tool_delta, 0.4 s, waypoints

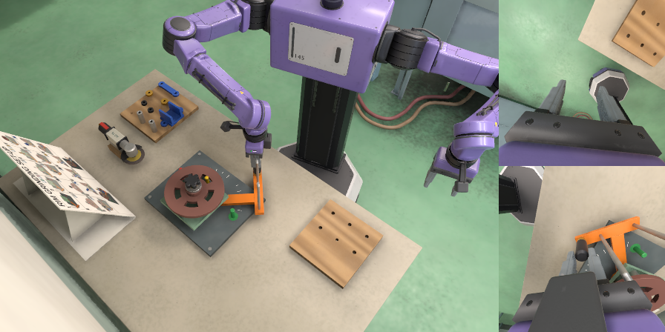R -20 1033 736, 0 100 0, -11 0 -99, 26. L 468 943 574, 0 100 0, -91 0 42, 59. Base. Camera 1965, -3 82 57, 100 4 0

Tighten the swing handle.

R501499500500500540474 L500500500500500499500 B500500499
